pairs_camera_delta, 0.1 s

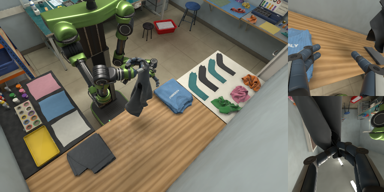R -19 -181 846, 54 -55 64, -82 -51 26, 0, tips 0 -6 142, 12 11 146, -12 10 146. L 85 -96 1459, 23 96 -18, -85 10 -52, 79, tips 0 49 145, 12 -47 146, -12 -47 146. Base. Camera 2160, 7 -54 -84

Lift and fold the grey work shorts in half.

R: position x=+0 y=+0 z=+0 rotation rx=+0.1 ry=+0.0 rz=-0.1 thumb thumb_x=+0 thumb_y=+16 thumb_z=-8 index index_x=+0 index_y=-16 index_z=-8 middle middle_x=+0 middle_y=-16 middle_z=-8 | L: position x=+0 y=+0 z=+0 grip=+1 thumb thumb_x=+0 thumb_y=-1 thumb_z=+0 index index_x=+0 index_y=+0 index_z=+0 | base forward=+0 left=+0 turn_left=+0.0
